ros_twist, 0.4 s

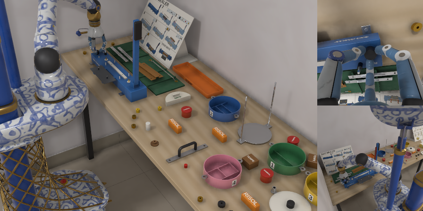R 432 355 71, -3 -1 -100, 64 77 -3, 24, tips 0 -19 146, 17 10 146, -18 10 147. Base. Camera -403 -1683 1245, 42 70 -58, 86 -52 0

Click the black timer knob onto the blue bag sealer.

twist: {linear: {x: -0.005, y: -0.017, z: 0.107}, angular: {x: 0.00, y: 0.00, z: -0.02}}
gripper: {position: 0.029}
thumb: {thumb_x: 0.000, thumb_y: -0.008, thumb_z: 0.000}
index: {index_x: 0.007, index_y: 0.005, index_z: 0.002}
middle: {middle_x: -0.007, middle_y: 0.004, middle_z: 0.001}
cmd_vel: {linear: {x: 0.000, y: 0.000}, angular: {z: 0.000}}
